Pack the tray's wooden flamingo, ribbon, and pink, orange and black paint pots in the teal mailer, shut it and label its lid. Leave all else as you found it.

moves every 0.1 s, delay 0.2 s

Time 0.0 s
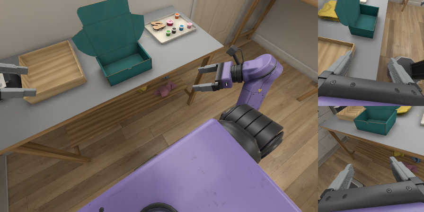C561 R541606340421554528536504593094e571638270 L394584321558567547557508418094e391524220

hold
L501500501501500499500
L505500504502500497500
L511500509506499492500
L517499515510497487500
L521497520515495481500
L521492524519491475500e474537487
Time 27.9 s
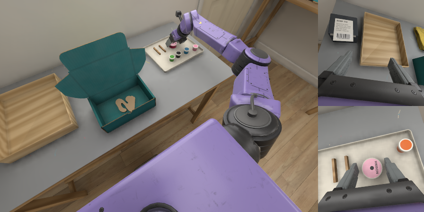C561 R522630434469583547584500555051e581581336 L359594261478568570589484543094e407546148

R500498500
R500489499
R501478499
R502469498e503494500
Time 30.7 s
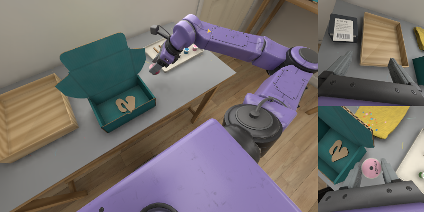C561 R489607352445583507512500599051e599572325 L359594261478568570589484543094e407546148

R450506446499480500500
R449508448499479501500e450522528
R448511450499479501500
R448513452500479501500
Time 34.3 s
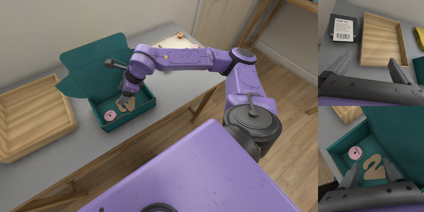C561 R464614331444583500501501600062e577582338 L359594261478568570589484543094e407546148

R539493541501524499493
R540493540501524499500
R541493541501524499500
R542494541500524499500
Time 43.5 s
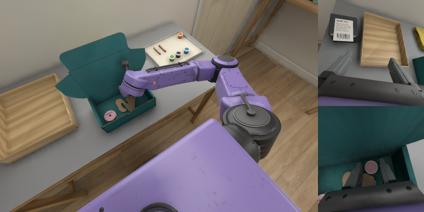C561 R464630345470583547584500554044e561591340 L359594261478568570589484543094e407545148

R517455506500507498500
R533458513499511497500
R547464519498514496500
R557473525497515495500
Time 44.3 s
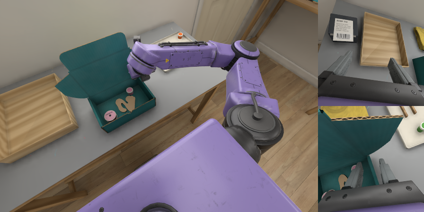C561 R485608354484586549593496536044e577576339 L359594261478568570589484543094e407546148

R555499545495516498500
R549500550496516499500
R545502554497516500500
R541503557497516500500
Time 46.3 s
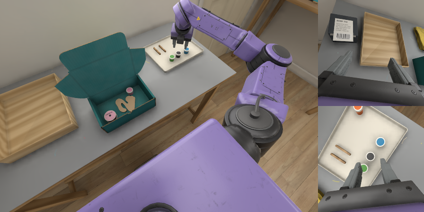C561 R529617405508593537598500479049e589576333 L359594262478568570589484543094e407546148

R501535513
R501525509
R501515504
hold
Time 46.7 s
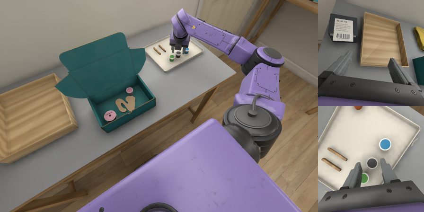C561 R529628409508593536598500479049e587579333 L359594261478568570589484543094e407545148

hold
hold
hold
R500499500500500500482
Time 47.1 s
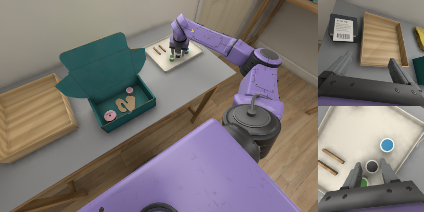C561 R529631410508593537598500479049e587580333 L359594261478568570589484543094e407545148

hold
hold
hold
R500494500
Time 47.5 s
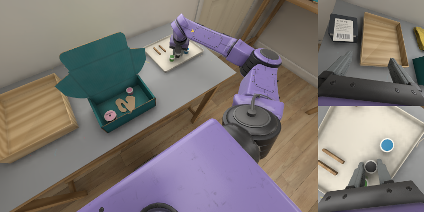C561 R530631410508593537598500479033e587580333 L359594261478568570589484543094e407545148

R500484499
R500473498
R500467497
R500471498
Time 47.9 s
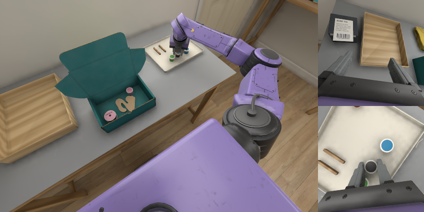C561 R529627410508593537598500479033e587579333 L359594261478568570589484543094e407545148

R500482499
R500492500
hold
hold
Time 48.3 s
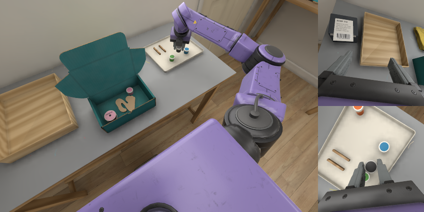C561 R529620410508593537598500479033e587576334 L359594261478568570589484543094e407546148

hold
R488495484500496500500
R477489467500491500500e506501496
R466484451500487500500e508499495
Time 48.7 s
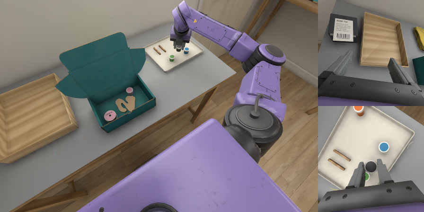C561 R529619410508593537598500479033e587576334 L359594261478568570589484543094e407545148

R462482443500486500500
R461482440500485500500
R461484439500485500500
R461485439499484500500
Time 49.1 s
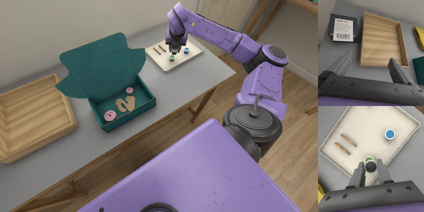C561 R517614392502593538600500494033e589576333 L359594261478568570589484543094e407546148

R461486438499484500500
R460486438499484500500
R460487438500485500500e481502511
R458489438500485500500
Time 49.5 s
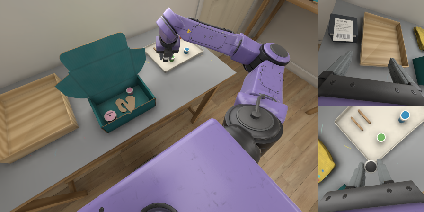C561 R505609372495593538599500512033e587574334 L359594261478568570589484543094e407545148

R457491438499485500500
R457496439499485500500
R459501439499484500500
R463513440500483500500
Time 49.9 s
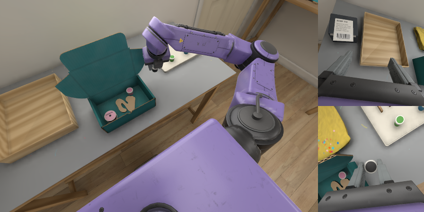C561 R492606355490593537596500526033e578575339 L359594261478568570589484543094e407545148

R468524443500482500500
R476538453500483500500e476525503
R484546466499486500500e488529499
R491548480499490501500
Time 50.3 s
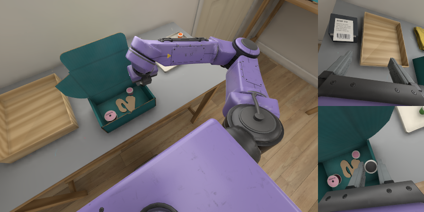C561 R480611336484593534590499544033e567578342 L359594261478568570589484543094e407546148

R496544490499494501500
R499536496
R500527499
R500516500
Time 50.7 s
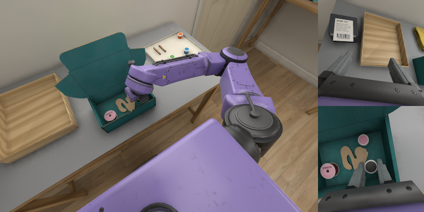C561 R477626329480593532584500554033e566586340 L359594261478568570589484543094e407545148

hold
hold
hold
hold
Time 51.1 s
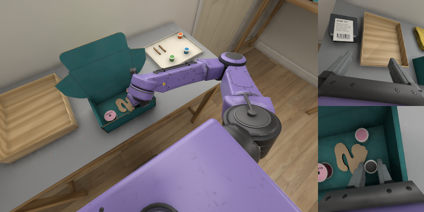C561 R477631329479593531584500554033e567588340 L359594261478568570589484543094e407545148

R500500500500500500511
hold
hold
hold
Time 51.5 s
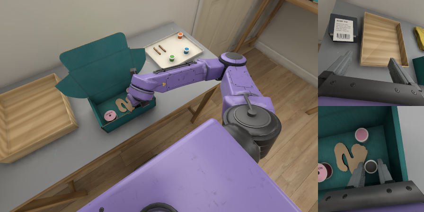C561 R477631329479593531584500554044e567588340 L359594261478568570589484543094e407545148

R500491500
R501477500
R503461505501500500500
R509452514
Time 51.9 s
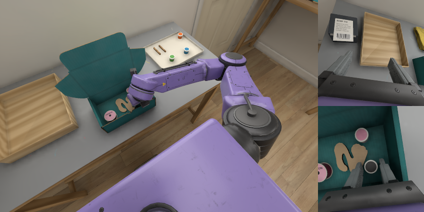C561 R477629329479593531584500554044e567587340 L359594261478568570589484543094e407545148

R516453528502501500500
R525461542503502500500
R532472553503502500500e542485487
R536481559503502500500e547491482
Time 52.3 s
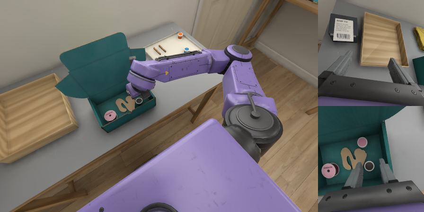C561 R480616334479592533584500554044e572579341 L359594261478568570589484543094e407546148

R538487562503502501500
R538491564504502502500
R537495564504502502505
R537497564504502503500
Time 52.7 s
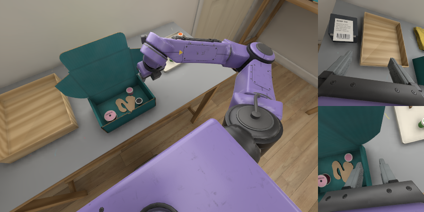C561 R493609356479591537586499552044e587576334 L359594261478568570589484543094e407546148

R536498564504502503500
R536499565504502504500
R535500565505502504500
R535501566505502503500
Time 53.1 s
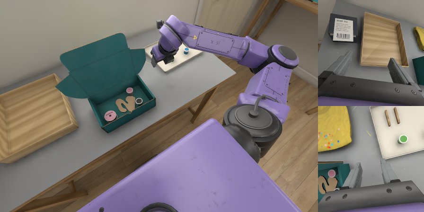C561 R505608377477588541587499550049e596573328 L359595261478568570589484543094e407546148

R534501566505502503500
R534501566505502502500e500505499
R533501566505502502500
R533502566505503502500
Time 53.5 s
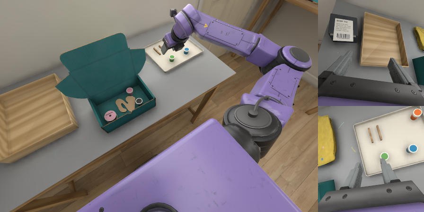C561 R516608398475585546588500548049e599572326 L359594261478568570589484543094e407546148

R533502566505503502500
R533503567506503503500
R532504566506502503500
R532505565506502503500
